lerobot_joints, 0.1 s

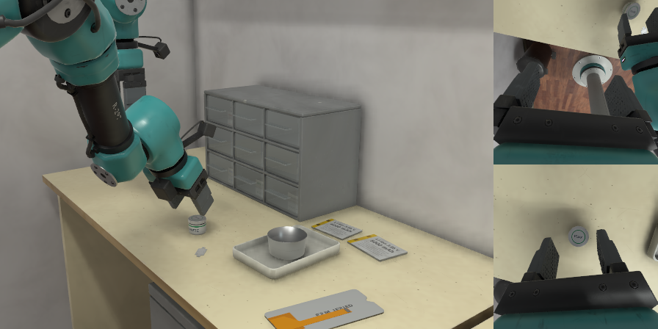R joints -31 70 84 -83 21 83, 734 220 68, 51 19 -84, 34 -94 0, 55. L joints 1 36 87 -24 59 12, 673 352 237, 0 0 -100, 0 -100 0, 94. Camera 250 -584 414, 58 76 -28, 79 -61 -1
{"right_j1.pos": -31.1, "right_j2.pos": 69.6, "right_j3.pos": 83.9, "right_j4.pos": -83.1, "right_j5.pos": 21.2, "right_j6.pos": 83.5, "right_grip.pos": 59, "left_j1.pos": 0.8, "left_j2.pos": 35.5, "left_j3.pos": 87.3, "left_j4.pos": -23.5, "left_j5.pos": 59.1, "left_j6.pos": 11.8, "left_grip.pos": 100}

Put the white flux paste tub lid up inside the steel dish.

{"right_j1.pos": -30.8, "right_j2.pos": 70.7, "right_j3.pos": 82.0, "right_j4.pos": -81.3, "right_j5.pos": 21.2, "right_j6.pos": 81.3, "right_grip.pos": 52, "left_j1.pos": 0.8, "left_j2.pos": 35.6, "left_j3.pos": 87.3, "left_j4.pos": -23.5, "left_j5.pos": 59.1, "left_j6.pos": 11.8, "left_grip.pos": 100}
